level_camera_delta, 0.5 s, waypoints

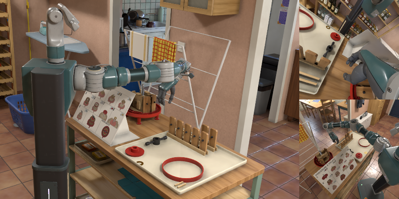R 131 721 1929, -2 100 1, -83 -1 -56, 30, tips 15 25 124, 23 70 126, 6 69 125, -10 41 65, -21 40 59. Base. Camera 903, 2 35 94, 100 -5 0

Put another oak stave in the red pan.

R537525428499488498499t500501500i500500500m500500500r500500500l500500501 B500500500
